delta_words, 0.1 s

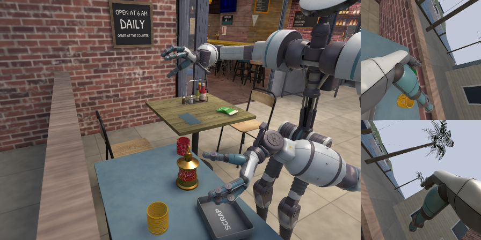R -55 174 1029, -83 42 -37, -8 -74 -67, 119, tips 21 -14 152, 33 129 154, 9 130 155. L 101 418 532, -100 9 -2, -5 -36 93, 119, tips 21 14 152, 34 -129 154, 9 -130 154. Camera 694, 1 41 91, 100 -2 0

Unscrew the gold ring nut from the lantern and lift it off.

R left 19 down 36 away 7 tipnear 8 cw 9 tipright 12t500500500i499500500m499500500 L right 0t500500500i500500500
